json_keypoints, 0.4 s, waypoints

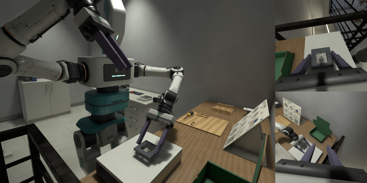R 472 -243 1277, 55 32 -77, 50 -87 0, 50. L 460 -86 922, 1 -64 -77, -100 -2 0, 88. Base. Camera 784 -521 1296, -66 72 -23, 73 68 4
{"right": {"points": [406.1, -281.5, 1369.1, 454.6, -212.8, 1276.5, 489.9, -273.8, 1276.5]}, "left": {"points": [458.6, -9.2, 1013.9, 405.8, -87.2, 922.0, 513.9, -85.2, 921.8]}, "base": [0.0, 0.0, 0.000]}

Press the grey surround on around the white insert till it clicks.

{"right": {"points": [406.0, -282.0, 1368.9, 454.4, -213.2, 1276.4, 489.7, -274.2, 1276.4]}, "left": {"points": [458.5, -8.7, 1011.4, 411.0, -86.7, 919.4, 509.1, -84.6, 919.3]}}
